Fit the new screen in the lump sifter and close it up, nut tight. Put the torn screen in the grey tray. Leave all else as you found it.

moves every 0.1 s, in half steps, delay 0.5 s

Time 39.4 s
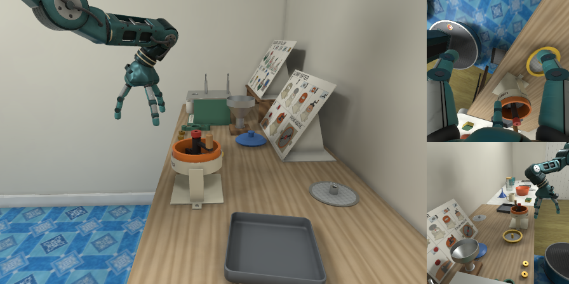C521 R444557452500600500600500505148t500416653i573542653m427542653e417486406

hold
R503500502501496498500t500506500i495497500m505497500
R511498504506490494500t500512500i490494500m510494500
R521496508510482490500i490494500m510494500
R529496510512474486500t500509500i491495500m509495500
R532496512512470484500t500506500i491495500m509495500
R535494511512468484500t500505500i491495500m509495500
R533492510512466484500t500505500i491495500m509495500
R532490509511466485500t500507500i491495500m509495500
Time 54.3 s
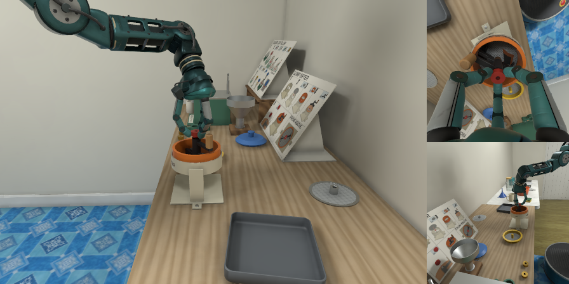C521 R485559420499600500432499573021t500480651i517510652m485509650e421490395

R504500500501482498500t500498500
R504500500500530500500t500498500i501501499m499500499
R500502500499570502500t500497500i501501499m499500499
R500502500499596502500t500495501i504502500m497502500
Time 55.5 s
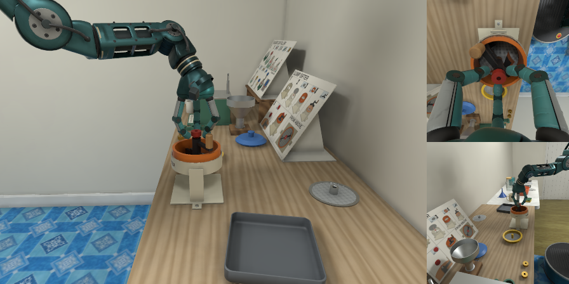C521 R485559420500600501412500547035t500474652i523513652m479512651e417494392

R499498502500430500500t500519490i475485484m521488487
R499498502500402500500t500513494i481489490m514492492
R498496499500388500500t500514494i480488489m515491492
R500498500500386500500t500516492i478487487m518490490
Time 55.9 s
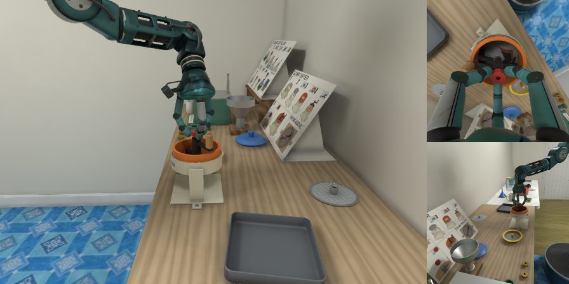C521 R485559420501600500472500596026t500479653i519511653m482510652e429481400

R501498498501388498500t500518490i476486484m520488487
R501498498503392499500t500517491i477486485
R501496498501406498500t500508497i489493495m509495496
R503496499501428498500t500499500i500500501m500500501
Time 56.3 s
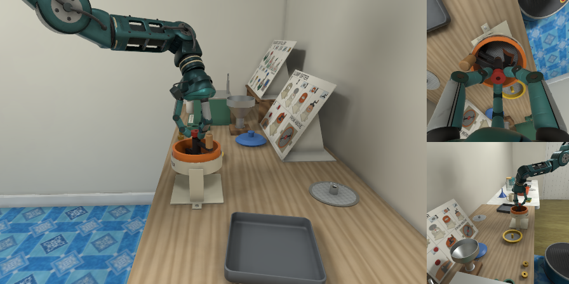C521 R485559420500600500435500576021t500481652i518510652m486508650e421489396

R504498498501472498500t500498500i501501500m499501500
R504498498500522500500t500498500i501501499m499501499
R500502500499564502500t500497500i501501499m499500499
R499502502500592500500t500496500i503502500m499501499
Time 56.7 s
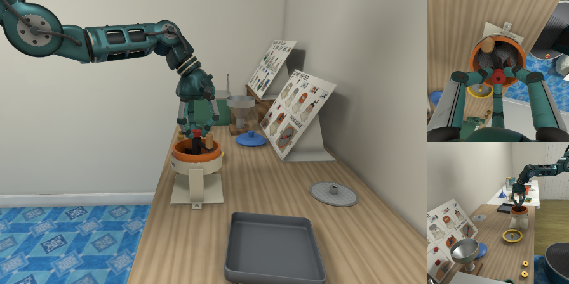C521 R485559420499600500400499505021t500481651i518510652m485508651e412498386

R500502500500608500500t500494500i505503500m494503500
R500500500500614500500t500498501i501501500m496502501
R502498501500614500500t500503501i496498500m502499501
R500500500499614502500t500504501i496498500m502499501
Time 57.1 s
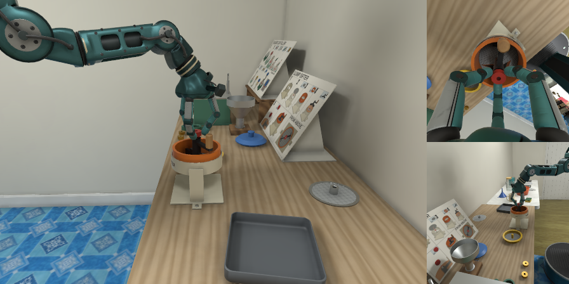C521 R485559419500600500402500482026t500479652i520511653m482510652e410499383

R500500500499600502500t500505500i496498500m503498500
R500498500499578502500t500502499i498499499
R500498500499534502500t500508497i490494496m510494496
R500498500499482502500t500516493i481489490m519489490
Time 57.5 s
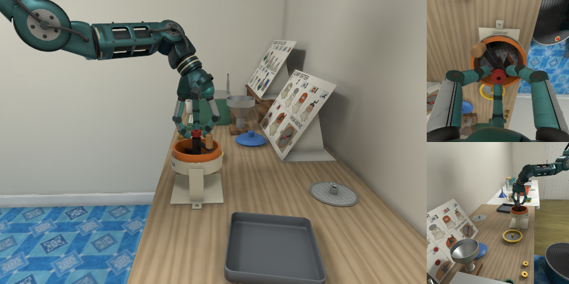C521 R485559420500600501415500553035t500474652i523513652m479512651e416494391

R499498502500438500500t500515493
R499498502501406498500i482489490m514492492
R498498499501390498500
R498498499500386500500t500516492i480488488m516491490
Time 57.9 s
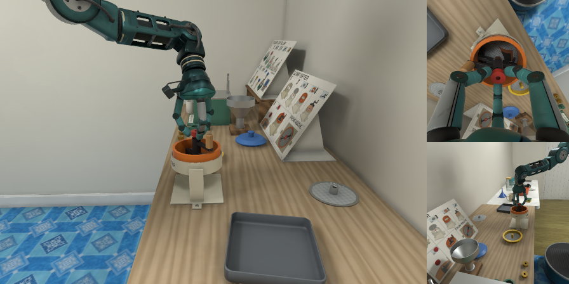C521 R485559420500600501471500596028t500478653i520511652m481511652e428481400

R501498498500388500500t500517491i477487486m519489488
R501498498501390498500t500519490i475485484m521488486
R501498498501402498500t500510496i487492493m511494494
R503498499501422498500t500499500i500500501m500500501
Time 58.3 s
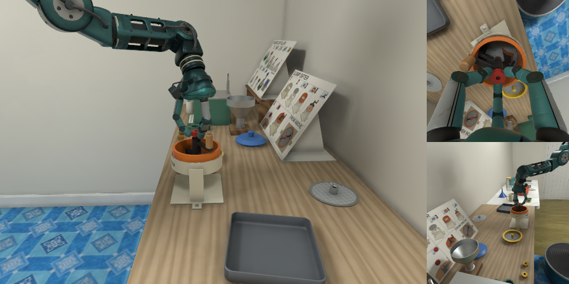C521 R485559420499600500438499579021t500480652i518510652m486508651e422489396

R504498498501462498500i501501500m499500500
R504498498501512498500t500498500i501501500m499501500
R503502499502556501500t500497500i501501499m499500499
R499502502501588503500t500497500i502501500m500500499
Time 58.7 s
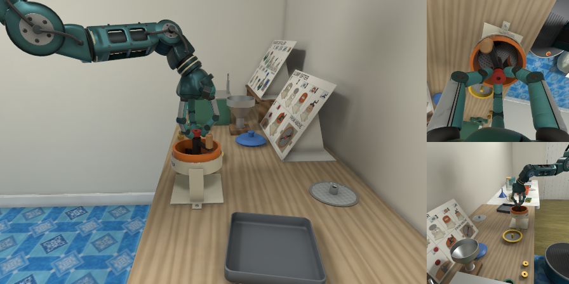C521 R485559420499600500400499509021t500481651i518510652m486508651e412498386

R499502502499606502500t500494501i505503500m495503500
R502500501498612499500m494504500
R500500500498614499500t500504500i496498500m501499501
R500500500500614500500t500505500i496498500m502499501
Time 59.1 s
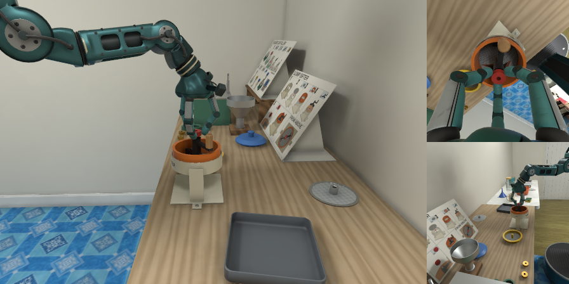C521 R485559419501600500402501480026t500480652i519511652m482510652e410499383

R500498500499604502500t500505500
R500498500499582502500t500501500i498499500
R498498499499554502500t500507497i491495496m509495496
R498498499499524502500t500515493i481489490m518489490
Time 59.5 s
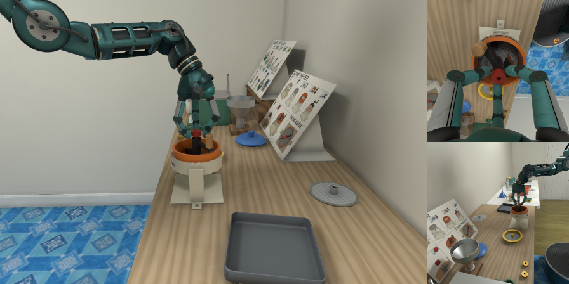C521 R485559420500600501413500549035t500474652i523513652m479512652e416494391

Rt500516492i480489489m519489489
R500498500500500500500t500513494i483490491m514492492
hold
R499498502500490500500
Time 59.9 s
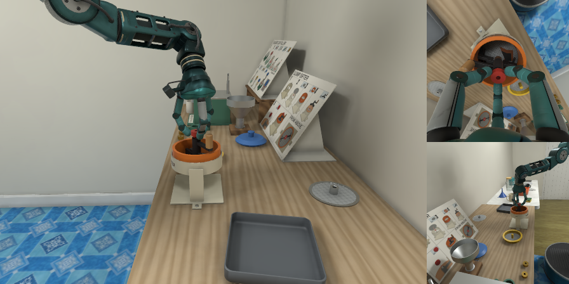C521 R485559420501600501468500595028t500478653i520512652m481511653e428482400

R499498502500468500500
R499498502500440500500
R499498502500412500500i484490491
R500498500501394498500i484490491
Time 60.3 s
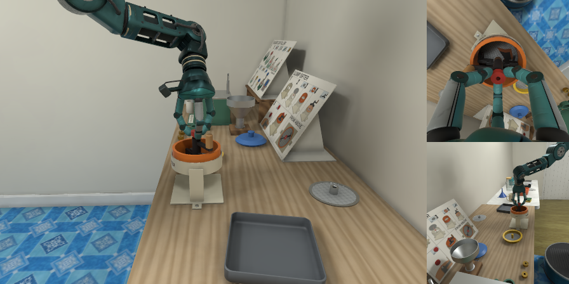C521 R485559419500600500479500598021t500480651i518510652m485509651e431478401

R500498500501386498500t500514494i483489490m514492492
R500498500500386500500t500516492i480488488m517490490
R501498498500388500500t500518491i478486486m519489488
R503498499501400498500t500511495i486491492m512493493
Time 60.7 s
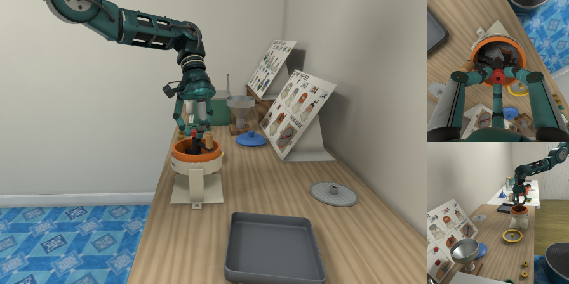C521 R485559420500600500457500590021t500480652i518510652m485509650e426484399

R503498499501420498500t500502499i498498499m502499499
R503496499501452498500t500499500i501500500m499500500
R503498499501502498500t500498500i501501500m499501500
R503500499500548500500t500497500i501501500m499501500
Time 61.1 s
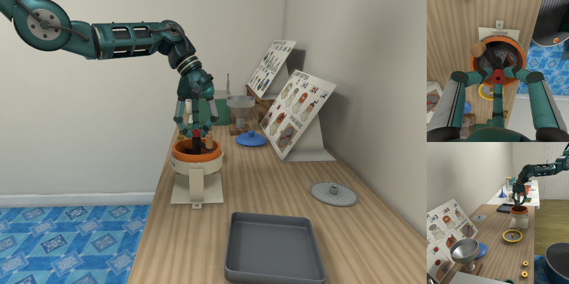C521 R485559420499600500405499532021t500481652i518510652m485509650e414496389

R500502500501582503500t500497500i502501499m499501499
R500502500499602502500t500494501i504502500m495503500
R500500500500612500500i504503500m494503501
R500500500498614499500t500503501i498499501m501500502
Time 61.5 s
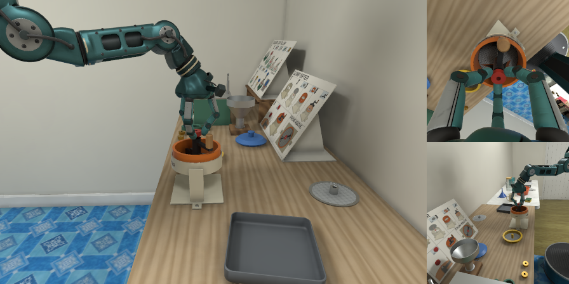C521 R485559420500600500403500475024t500480652i519511652m483510651e410499383

R500500500497614501500t500504500m502499501
R500498500497608501500t500505500
R500498500499586502500t500503500i496497500m504498500
R498498499499554502500t500504499i495497498m505497498
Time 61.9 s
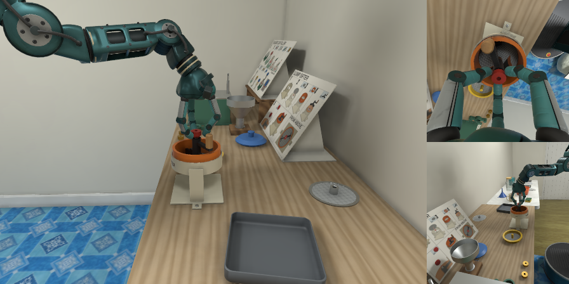C521 R485559420499600501403499526030t500476652i521512652m481511651e413497388

R498500499500502500500t500512494i485492492m515492492
R497500501500456500500t500518491i479488487m520489488
R499498502500418500500t500512494i486492492m511494494
R500498500500396500500t500513494i484491491m513492493
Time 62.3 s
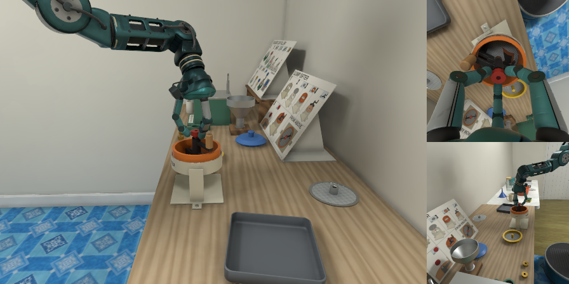C521 R485559420500600501445500583029t500478652i521512653m480512652e424485398

R500498500500386500500t500515492i481489489m515491491
R500498500500386500500t500518491i479488487m518489489
R501498498501388498500t500519490i476486485m520488487
R501498498501396498500t500514493i483490490m515491491
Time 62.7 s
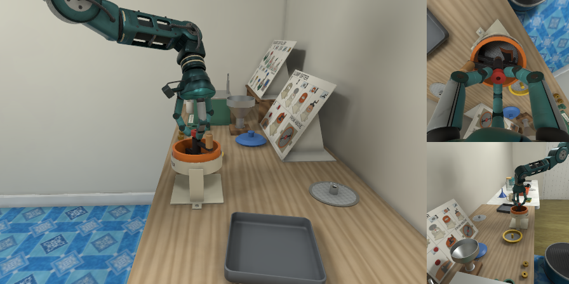C521 R485559420500600500460500592022t500480652i518510652m485509650e426484399

R501496498501414498500t500504499i495497498m505497498
R503496499501444498500t500499500i501500500m499500500
R504498498501492498500t500498500i501501500m499501500
R503498499500538500500t500498500i501501500m499501500
